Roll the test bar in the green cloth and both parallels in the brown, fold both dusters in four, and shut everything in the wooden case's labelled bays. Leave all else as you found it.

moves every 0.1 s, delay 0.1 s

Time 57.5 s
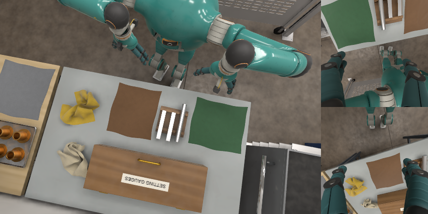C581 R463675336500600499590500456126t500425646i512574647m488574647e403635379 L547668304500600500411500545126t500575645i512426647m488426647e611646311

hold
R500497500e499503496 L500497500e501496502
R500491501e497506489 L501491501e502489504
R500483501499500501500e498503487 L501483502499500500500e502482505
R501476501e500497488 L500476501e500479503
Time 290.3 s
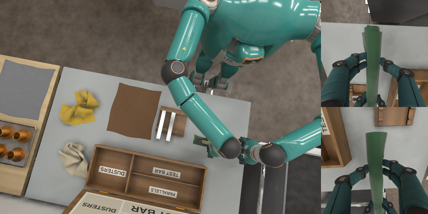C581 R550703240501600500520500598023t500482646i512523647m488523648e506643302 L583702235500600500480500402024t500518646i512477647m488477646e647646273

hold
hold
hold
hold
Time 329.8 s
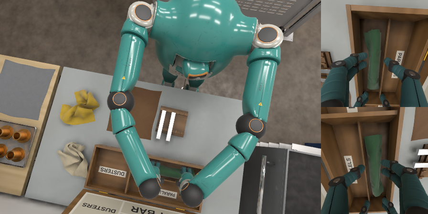C581 R487709209501600500519500598035t500471647i512523647m488523646e460652279 L520709203500600500480500402037t500529647i512476647m488476647e571652257

R497473521t500504499e473480509 L510474518i500501500
R497481524e472483510 L511482521
R497489526 L512490523
R496494529 L514494525
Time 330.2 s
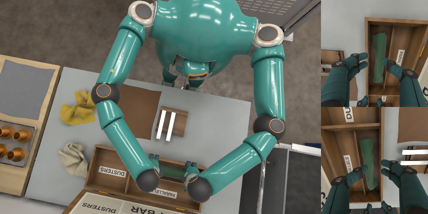C581 R486699218501600499519500598029t500476646i512522647m488522646e449644283 L525699211500600500480500402031t500525646i512477647m488477647e582645256

R495494531 L516494527
R494495534 L518495530
R495497535 L518497530
R495498532 L516498528
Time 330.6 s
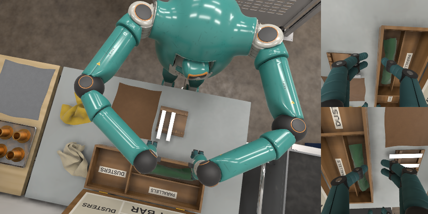C581 R484697232502600499519500598029t500476645i512522647m488522646e436642289 L532697223500600499480499402031t500525646i512477647m488477647e597643256

R496499526501500501500e483494512 L513499523
R497499519e489494509 L510499516
R498500511 L506500509
R499499504 L502499504
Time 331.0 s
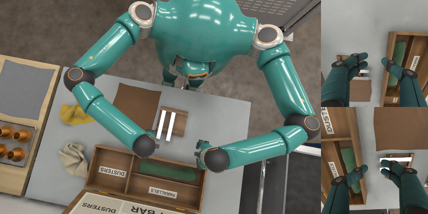C581 R482697242501600500519500598029t500476645i512522647m488522646e428640294 L537696232501600500480500402031t500525646i512477647m488477647e606642257

R499501501
hold
R500500500
L500500500 B499499500
B498496500
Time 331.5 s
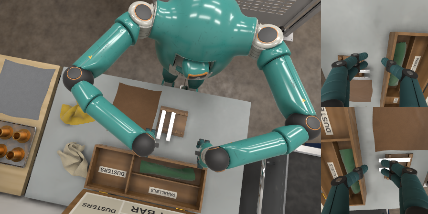C581 R482697243501600500519500598029t500476645i512522647m488522646e427640295 L537696233501600500480500402031t500525646i512477647m488477647e607642258

B496491500
B493485500
B490481500
B488477500
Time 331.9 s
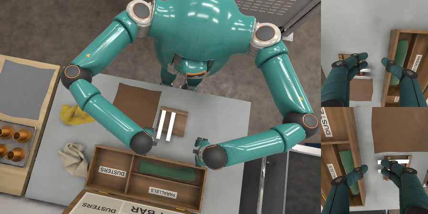C581 R479697245501600500519500598029t500476645i512522647m488522646e424640297 L535696235500600500480500402031t500525646i512477647m488477647e604642260

B487473500
B485469500
B484467500
B483465500
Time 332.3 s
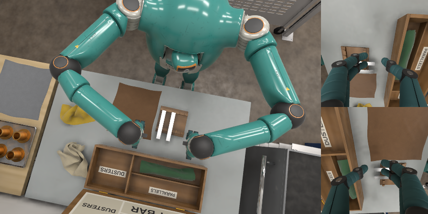C581 R469697253501600500519500598029t500476645i512522647m488522646e414640305 L525696243501600500480500402031t500525646i512477647m488477647e594642268

B482464499
B481463499
B481462500
B482463500
